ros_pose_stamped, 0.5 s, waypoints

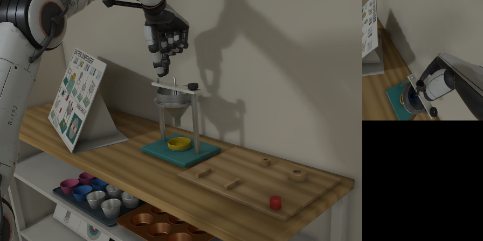R 587 544 258, 0 -1 -100, 64 77 -1, 11, tips 22 43 177, 22 86 178, 10 64 90, -14 60 80, -31 60 72. Camera 171 -675 539, 33 88 -33, 92 -37 -8
pose: {position: {x: 0.5868, y: 0.5440, z: 0.2578}, orientation: {x: 0.338, y: 0.941, z: -0.007, w: 0.002}}
gripper: {position: 0.0107}
thumb: {thumb_x: 0.0215, thumb_y: 0.0428, thumb_z: 0.1769}
index: {index_x: 0.0220, index_y: 0.0861, index_z: 0.1781}
middle: {middle_x: 0.0096, middle_y: 0.0636, middle_z: 0.0895}
ring: {ring_x: -0.0142, ring_y: 0.0604, ring_z: 0.0798}
little: {little_x: -0.0314, little_y: 0.0596, little_z: 0.0725}

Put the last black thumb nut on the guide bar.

pose: {position: {x: 0.5881, y: 0.5484, z: 0.2573}, orientation: {x: 0.339, y: 0.941, z: 0.000, w: 0.004}}
gripper: {position: 0.0000}
thumb: {thumb_x: 0.0233, thumb_y: 0.0592, thumb_z: 0.1727}
index: {index_x: 0.0242, index_y: 0.0710, index_z: 0.1732}
middle: {middle_x: 0.0095, middle_y: 0.0636, middle_z: 0.0894}
ring: {ring_x: -0.0144, ring_y: 0.0608, ring_z: 0.0797}
little: {little_x: -0.0305, little_y: 0.0588, little_z: 0.0722}
